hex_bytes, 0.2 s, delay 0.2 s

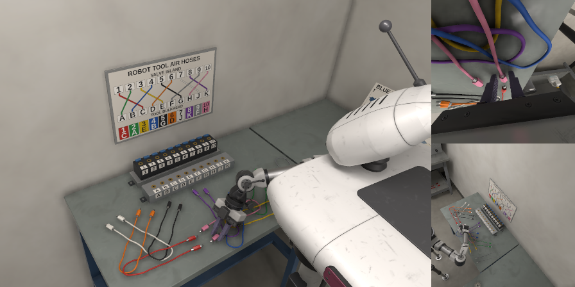R 66 1007 810, -38 84 -38, 70 0 -71, 24. Base. Camera 1025, 3 60 80, 100 -6 0

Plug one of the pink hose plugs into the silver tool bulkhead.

7FB7F6805800800800FEF800800800
